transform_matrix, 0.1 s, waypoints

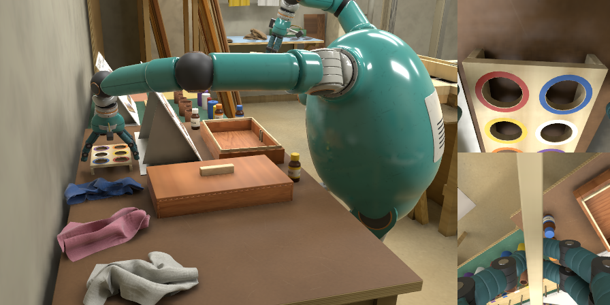R 396 -204 270, 31 0 -95, -17 98 -6, 6, tips 0 -12 145, 12 12 146, -12 11 146. L 607 437 45, 21 -19 -96, 70 71 1, 126, tips 0 75 145, 12 -74 147, -12 -74 147. Base. Camera -315 1312 502, 48 -81 -34, -86 -51 0
right matrix: -0.935 -0.166 0.313 0.396 -0.176 0.984 -0.004 -0.204 -0.307 -0.059 -0.950 0.270; gripper: 0.006; thumb: 0.000 -0.012 0.145; index: 0.012 0.012 0.146; middle: -0.012 0.011 0.146
left matrix: -0.677 0.704 0.214 0.607 0.677 0.710 -0.193 0.437 -0.288 0.014 -0.957 0.045; gripper: 0.126; thumb: 0.000 0.075 0.145; index: 0.012 -0.074 0.147; middle: -0.012 -0.074 0.147
base: 0.000 0.000 0.000

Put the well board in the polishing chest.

right matrix: -0.933 -0.181 0.311 0.396 -0.190 0.982 0.000 -0.204 -0.306 -0.059 -0.950 0.270; gripper: 0.000; thumb: 0.000 0.009 0.134; index: 0.012 -0.007 0.137; middle: -0.012 -0.007 0.138
left matrix: -0.677 0.702 0.220 0.608 0.674 0.712 -0.199 0.436 -0.296 0.013 -0.955 0.035
base: 0.000 -0.001 0.000
